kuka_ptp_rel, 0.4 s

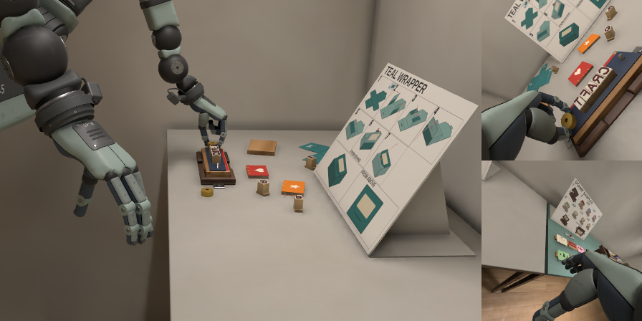R joints 149 65 40 115 69 10 -28, 483 -380 175, 0 0 -100, 94 -34 0, 81, tips 13 -10 103, 18 89 104, 3 90 105, -11 90 102. L joints 147 28 -23 129 -5 25 -22, 421 379 46, 0 0 -100, -96 -27 1, 4, tips 4 -28 104, 24 -53 106, 5 -37 59, -8 -35 52. Torso joints 673. Base. Camera 738 -972 461, -17 93 -31, 98 19 4

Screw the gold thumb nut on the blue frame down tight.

L: GRIP(9.1)
L: SET_thumb({thumb_x -7.6, thumb_y 18.9, thumb_z 3.1})
L: SET_index({index_x 5.7, index_y -17.5, index_z 4.9})
